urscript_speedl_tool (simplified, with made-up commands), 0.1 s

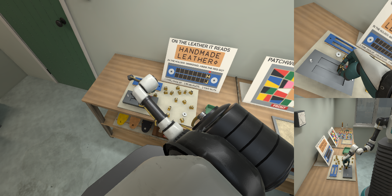R -14 663 496, -22 97 -7, 31 14 94, 5, tips 15 32 124, 16 60 126, 7 45 64, -10 43 57, -22 42 52. Base. Head -38 55. Camera 739, 0 82 57, 100 0 0

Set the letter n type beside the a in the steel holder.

speedl(in_tool([0.000, 0.000, 0.000, 0.00, 0.00, 0.00]), a=5)
rq_move(255)
set_thumb([0.000, -0.019, 0.008])
set_index([-0.010, 0.010, 0.000])
set_middle([0.000, 0.000, 0.000])
set_ring([0.000, 0.000, 0.000])
set_little([0.000, 0.000, 0.000])
set_base([0.000, 0.000, 0.00])
set_head([0.00, 0.00])
